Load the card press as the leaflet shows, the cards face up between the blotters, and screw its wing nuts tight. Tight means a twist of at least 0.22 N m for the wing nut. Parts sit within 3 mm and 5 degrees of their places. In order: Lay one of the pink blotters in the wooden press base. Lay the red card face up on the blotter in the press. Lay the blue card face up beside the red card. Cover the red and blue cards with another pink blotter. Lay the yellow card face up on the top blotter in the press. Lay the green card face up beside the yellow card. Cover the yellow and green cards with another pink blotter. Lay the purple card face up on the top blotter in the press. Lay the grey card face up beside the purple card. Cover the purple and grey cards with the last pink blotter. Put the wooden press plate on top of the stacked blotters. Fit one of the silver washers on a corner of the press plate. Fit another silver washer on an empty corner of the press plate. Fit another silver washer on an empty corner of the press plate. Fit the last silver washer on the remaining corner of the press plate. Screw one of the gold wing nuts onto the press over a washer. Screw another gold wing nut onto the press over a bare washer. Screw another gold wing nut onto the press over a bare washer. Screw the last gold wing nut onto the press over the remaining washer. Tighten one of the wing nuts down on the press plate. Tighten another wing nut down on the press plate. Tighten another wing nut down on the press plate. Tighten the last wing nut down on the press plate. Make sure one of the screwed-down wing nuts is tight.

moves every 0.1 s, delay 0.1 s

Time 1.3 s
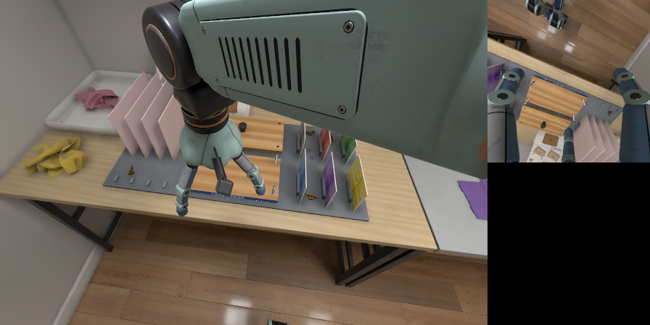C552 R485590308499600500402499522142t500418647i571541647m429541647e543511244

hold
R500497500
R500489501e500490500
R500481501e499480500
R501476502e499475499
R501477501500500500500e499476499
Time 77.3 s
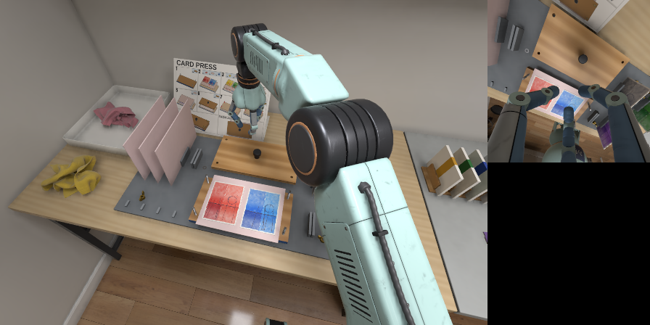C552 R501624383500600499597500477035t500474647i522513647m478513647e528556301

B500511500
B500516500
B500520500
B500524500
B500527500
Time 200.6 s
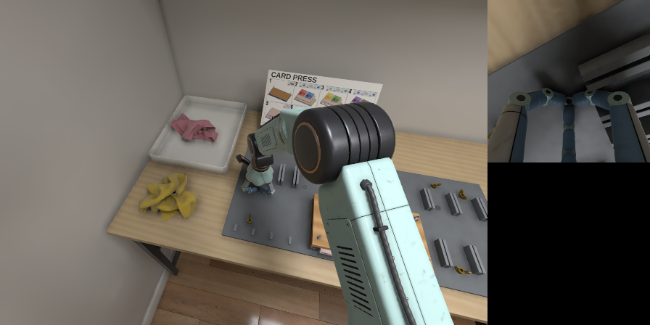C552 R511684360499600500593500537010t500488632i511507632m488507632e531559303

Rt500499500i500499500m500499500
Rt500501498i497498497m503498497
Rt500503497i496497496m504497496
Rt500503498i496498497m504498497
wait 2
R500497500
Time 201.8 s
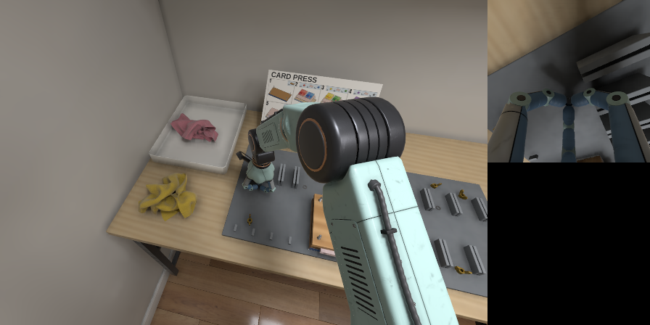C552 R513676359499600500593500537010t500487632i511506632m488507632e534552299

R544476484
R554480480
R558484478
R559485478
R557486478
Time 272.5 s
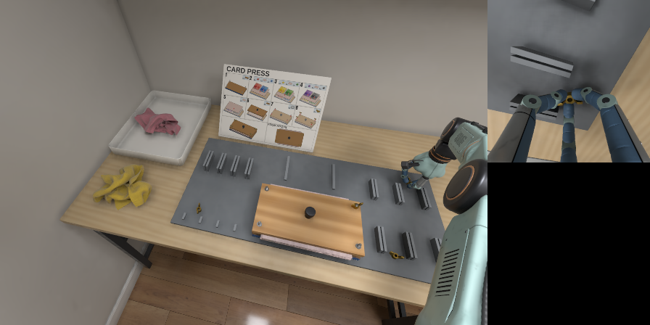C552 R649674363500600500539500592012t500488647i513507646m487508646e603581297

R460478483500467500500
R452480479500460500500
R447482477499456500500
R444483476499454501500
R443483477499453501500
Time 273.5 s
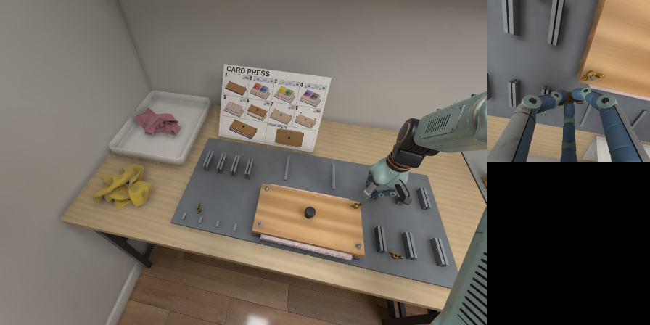C552 R593656340501600501405500531012t500489647i513507647m487508647e572532282

R441495481499449501500
R442496483499450501500
R441496484499448501500
R441496485499448501500
R441497486499448501500
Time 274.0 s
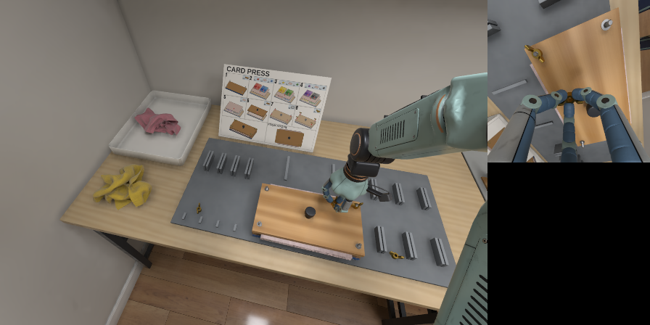C552 R561654330500600501421501438012t500489647i513507647m487508647e557524275

R441499488499447501500
R442501489499448501500
R440503490500450501500
R441504490500456501500
R443504491500466501500
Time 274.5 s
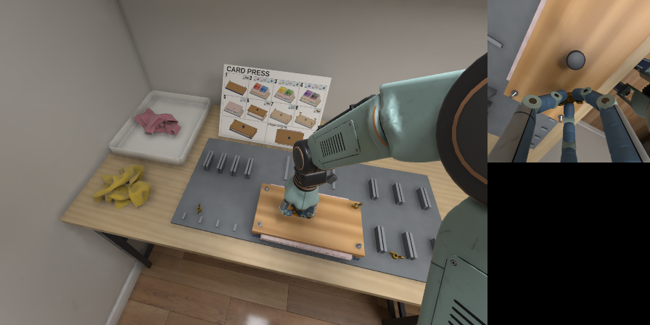C552 R529654324501600500503500400012t500489647i513507647m487508647e544523273

R447504493500477501500
R461503495499489501500t500506497i490496495
R474502497
R488501499500500501500
hold
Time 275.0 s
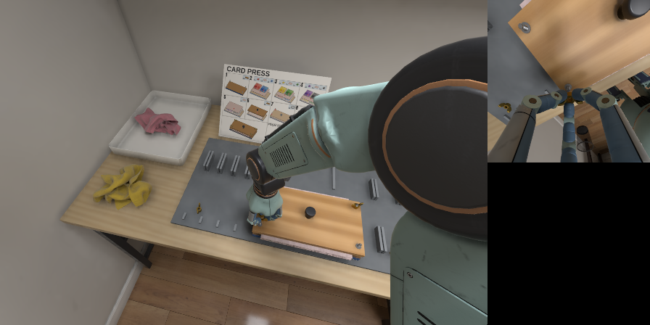C552 R510656321500600500525500403012t500489647i513507647m487508647e535525273

R500500500
hold
hold
R500502500
R500504500
R499505500
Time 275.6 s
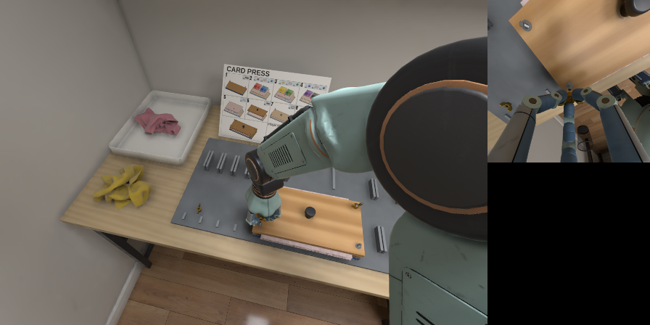C552 R510656321500600500525500403012t500489647i513507647m487508647e535525274

R499505500
R499505500
R500506500i489497495m510494495
R500506500
R500506500
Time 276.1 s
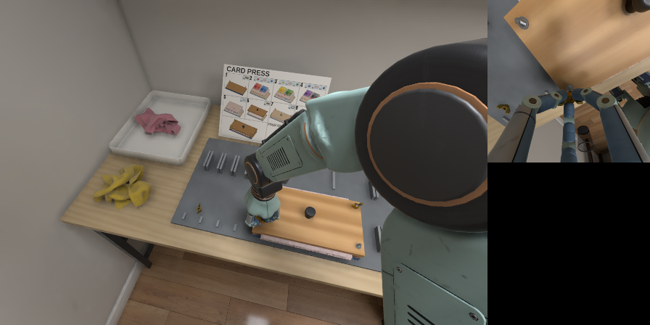C552 R510659321500600500525500403012t500489647i512508647m487508647e534527276

R500506500
R500505500
R500505500
R500505500
R500506500
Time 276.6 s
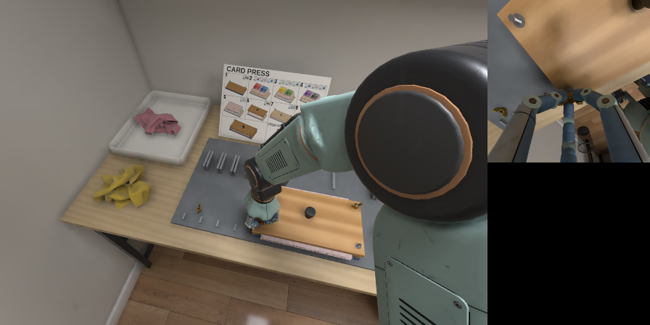C552 R510662321500600500525500403012t500489646i512508647m486508647e533528278

R500506500
R500506500t500505498i490495494m511495494
R500505500
R500505500
R499504500
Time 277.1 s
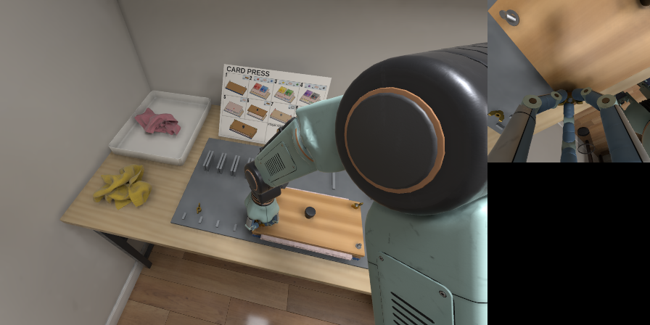C552 R510665321500600500525500403011t500489647i513507647m487508647e532530279

R500500500
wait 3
R499500500
hold
R500500500500502500500
R500501500500521500500
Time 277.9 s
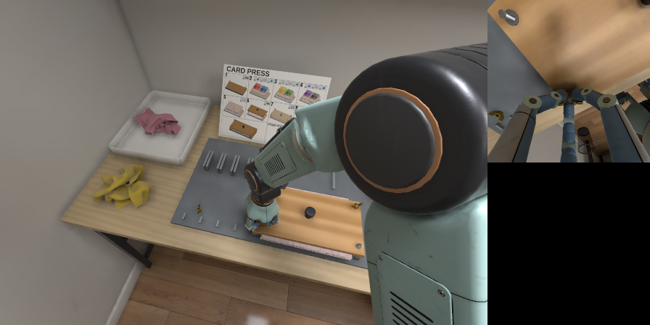C552 R510665321500600500525500403011t500488647i513507646m487508646e532530280

R501501500500542500500m511496495
R501501499500553500500
R501501498500555500500
R501501498500556500500i488499496m509494496
R501501498500555499500
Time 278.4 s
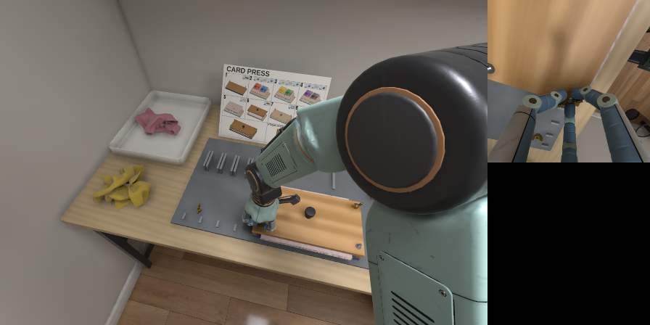C552 R510665320499600500445500417011t500488647i514505646m488509646e533529279

R501501497500555499500
R500501497500556500500
R499501498500555500500
R499501498500555500500i490501496m510493495
R499501498500554500500
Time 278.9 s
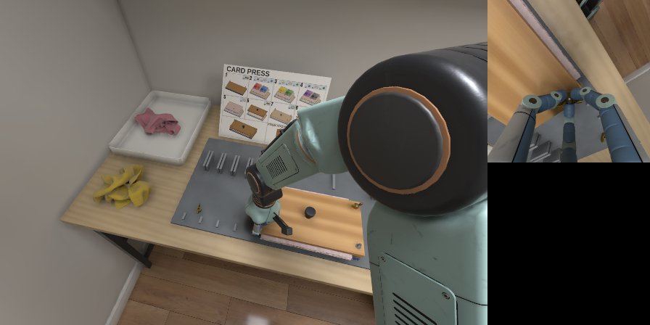C552 R510665319500600500400500505011t500488647i512505646m487509647e533529279

R499501498500556500500
R498501498500556500500
R498501498500556500500
R498501499500555500500
R498501499500556500500i490501496
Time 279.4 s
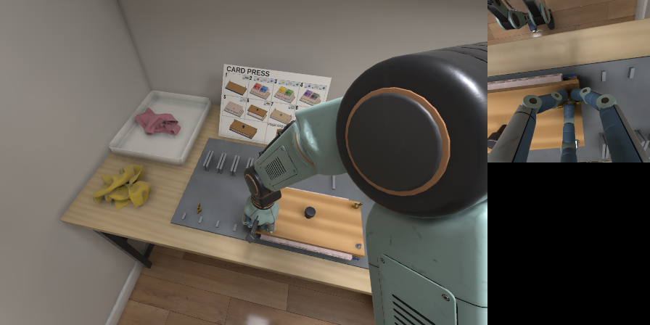C552 R510665319500600501453499588011t500489647i512506646m486509647e532529279

R498501499500556500500m511492494
R498501500500555500500
R498501500500556500500
R498501501500556500500
R499501501500555500500i490499496
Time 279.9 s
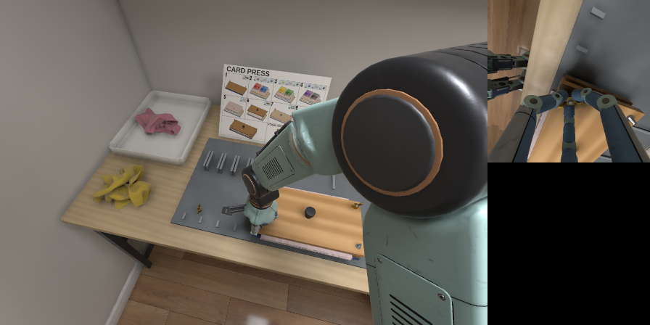C552 R509665319501600500553499585011t500490646i512508646m486509648e532529279

R499501501500556500500
R500501501500556500500
R500501501500556500500t499503499
R500501501500556500500
R500501500501556500500m511492494
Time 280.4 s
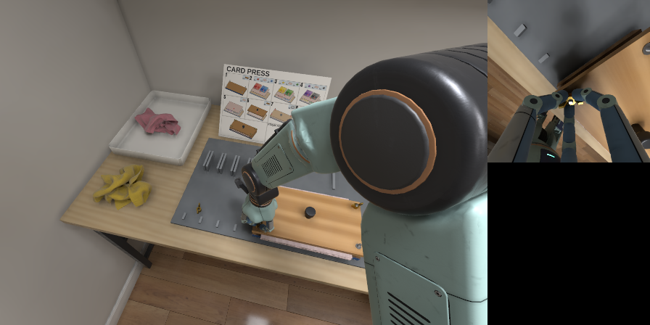C552 R509666320500600500600500498011t500490646i512507646m486509647e532530280

R501501500501556500500
R501501500500554500500i490499496
R500501500500535500500
R499501499500514500500
hold
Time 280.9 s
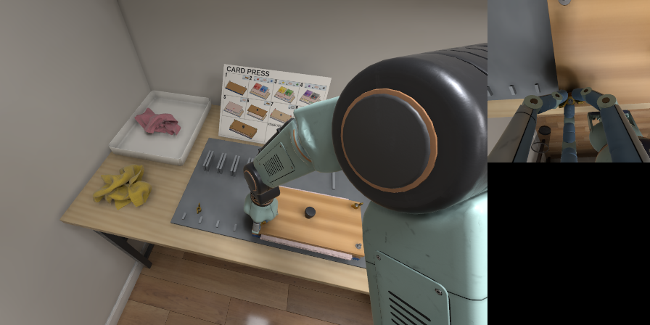C552 R509666321500600500567500426011t500490647i513507646m486509647e532530280

R499501499
R500500500500500500500
hold
hold
hold
R500500500
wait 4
R499501499500499500500t500502499i495500498m506496497
R499501499500498500500t500501500i500500501m501500500
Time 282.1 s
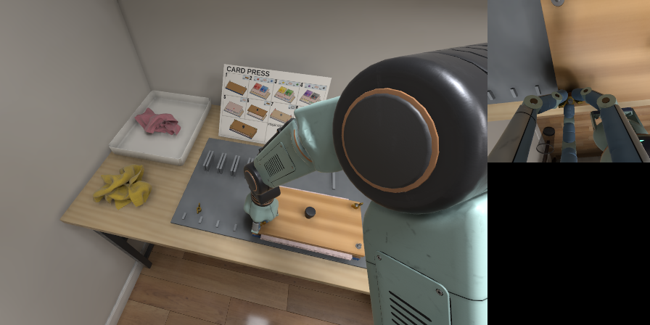C552 R509665321500600500565500424011t500489647i513507646m486509647e532530280

R499501499500497500500t500498500i502501500m498501500
R499499499t500496500i503502500m496502500
R501492497499499500500t500487499i508506499m491505499
R502484496500495500500t500487499i510508499m492504499
R502485497500476500500t500491500i509508499m496502500
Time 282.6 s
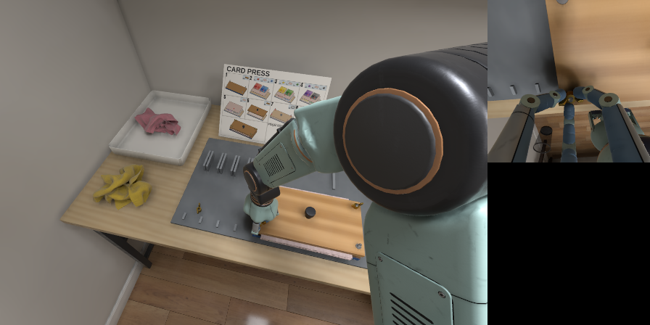C552 R510663320500600500568500427026t500481647i520509647m481512647e533527277

R500491499500456500500t500497500i506506499m499500500
R499496500499447500500i499500500
R500499500499444500500i496497501
R500500500500445500500
R500500500500445501500
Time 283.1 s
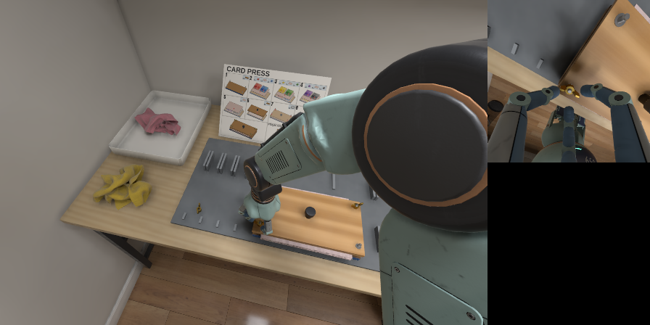C552 R510660319500600500600500505035t500475647i523514646m478513647e534526275

R500500500499445501500
R500500501500444500500
R500500501500444500500
R500500500500445500500
R500500500500444500500
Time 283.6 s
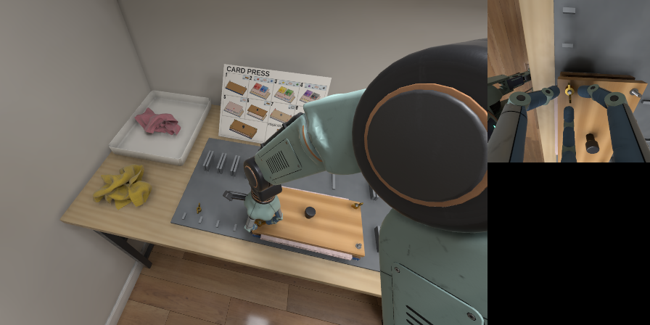C552 R510660319500600500555500583034t500475647i522512647m478513647e534526275

R500500500500444500500
R500500500499444500500
R500500500499445500500
R500500500500445500500
R500500500500445500500
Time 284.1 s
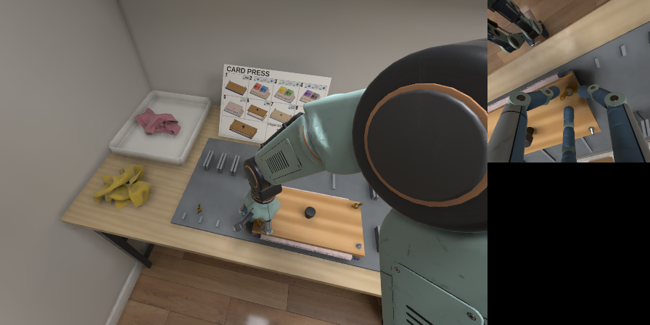C552 R510660319500600500447500585034t500475647i522512647m478513647e534526275

R500500499500444500500
R500500500499444500500
R500500500499444500500
R500500500500444500500
R500500500500445500500
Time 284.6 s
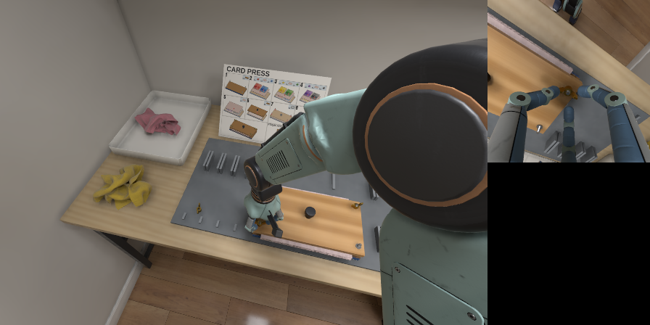C552 R510660319500600500400500496034t500475647i522512647m478513647e534526275

R500500500500444500500
R500500500500445500500
R500500500500444500500
R500500500500444500500
R500501500500448500500
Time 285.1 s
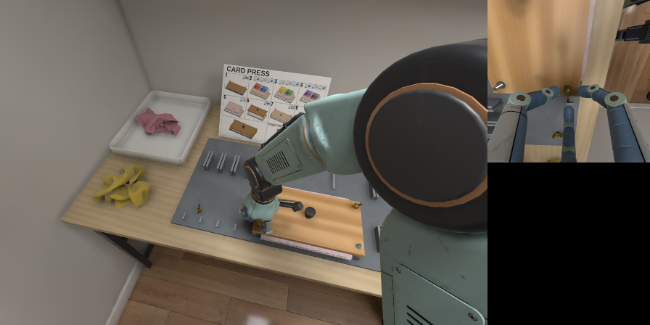C552 R510660319500600500455500411034t500475647i522512647m478513647e534526275

R500507500500469500500
R500513500500489500500
R500514500500498500500
R500510500
R500505499
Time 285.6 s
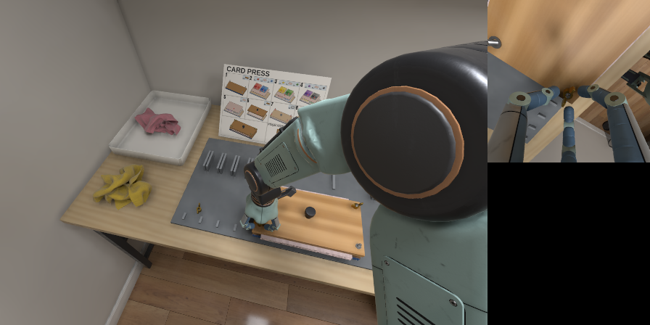C552 R510664319500600500492500400034t500475647i522512647m478513647e533528278

hold
R500500500
hold
Rt500505500i495498500m504497500
R500500500500501500500
Rt500505500i495497500m504497500
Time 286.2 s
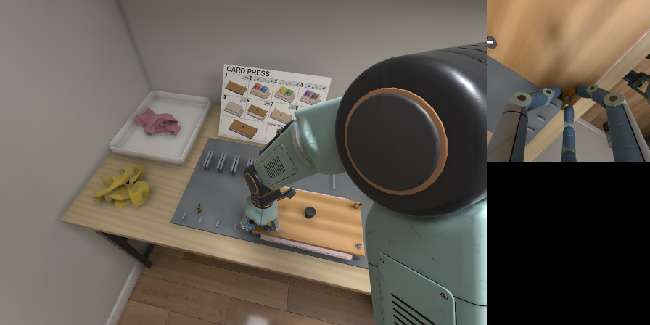C552 R510665319500600500491500400027t500479647i519511647m481511647e532529279

R500500500500502500500t500505500i495497500m504498500
Rt500505500i495497500m504498500
R500500500500502500500t500505500i495497500m504498500
R500500500500504500500t500499500i495497500m505498500
R500500500500508500500i495497500m505498500
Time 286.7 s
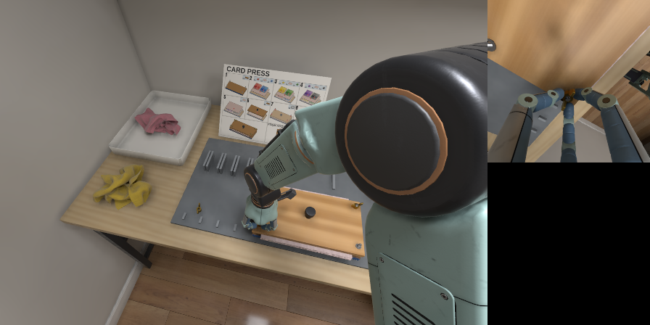C552 R510665319500600500488500401016t500483647i513508647m485508647e532529279

R500500500500515500500t500499499i499500499m505497500
R500500500500530500500i500500499m505496500
R499500501500545500500m505496499
R499501501500553500500m506494499
R500501501500555500500m506493499
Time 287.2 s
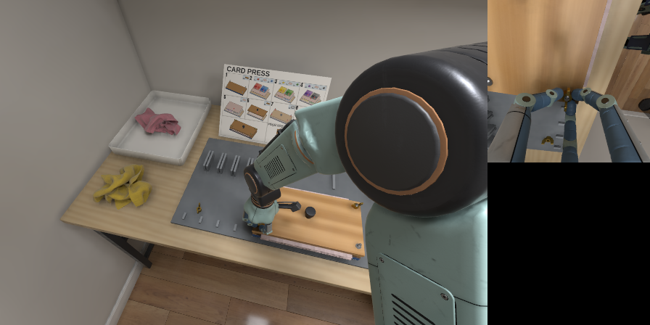C552 R509665319500600500431500428014t500481647i512507647m491509648e532529279

R501500501500555500500t500503499i496498498m504493496
R501500501500554500500t500507497i491495495m509490492
R502501501500555500500t500511495i486492492m514487488
R502500500500555500500i488493493m514486489
R502500500500554500500m513486490
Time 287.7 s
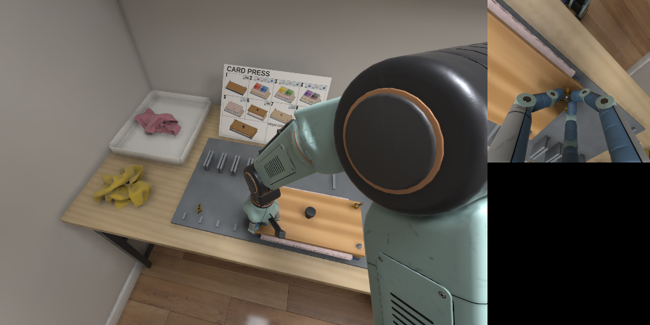C552 R509665320500600500402500522010t500484646i509506645m493509647e533529279

R502500499500555499500
R502500499500555499500
R502500499500555500500m512485490
R502500498500554500500
R502500498500554500500
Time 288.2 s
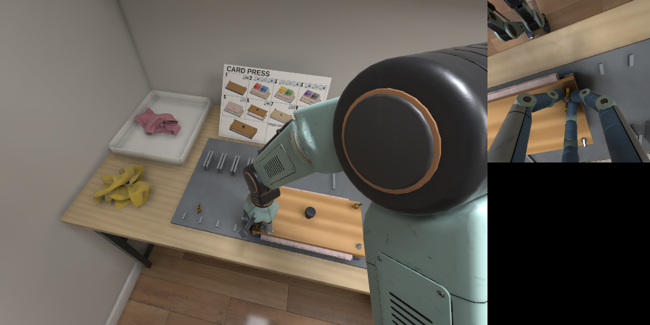C552 R510666320500600501468500595010t500484646i509506645m493509647e532530279

R502500497500555500500
R501500497500554500500
R501500497500555500500
R500500497500555500500
R500500497500555500500
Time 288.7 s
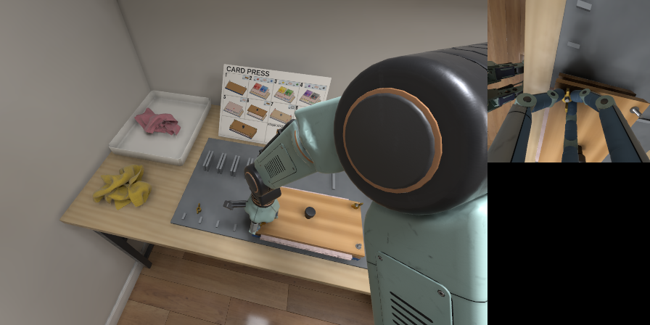C552 R510666320500600500564500577010t500484645i509506645m493510647e532530279

R499500497500555500500i489492493m511484490
R499500497500555500500
R499500497500554500500
R498500498500555500500
R498500498500555500500
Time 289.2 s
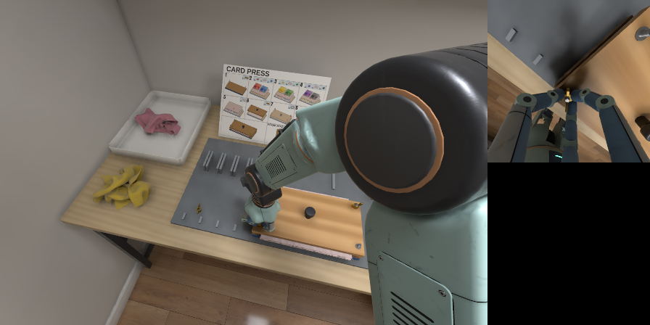C552 R510666320500600500599500486010t500484646i510506646m494509647e532530279

R498499498500555500500
R497499499500551500500
R497500500500533500500m510484491
hold
hold
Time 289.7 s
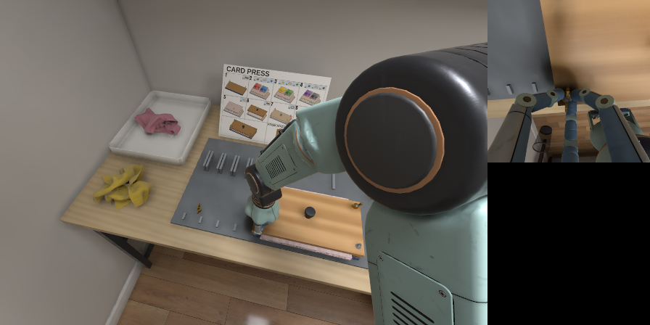C552 R510666319500600500567500426010t500484646i510506646m494509647e532530279

R498499500500500500500
hold
R499500500
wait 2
Rm509484492
Rt500508497i490494495m509487493
R498500501500499500500t500504499i496498498m503494498
R498500501500498500500t500499500i501500500m500501500
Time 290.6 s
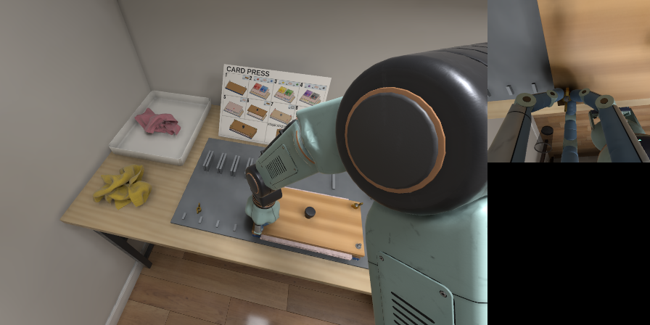C552 R510666319500600500567500425010t500483646i510506646m493508647e532529279

R498499501500497500500t500497500i502501500m498501500
R498499500500497500500t500495499i504502499m496502499
R498493501t500491500i509505500m485505499
R498485501500498500500t500495500i511506500m483505499
R498485501500480500500t500499501i508504501m484503499
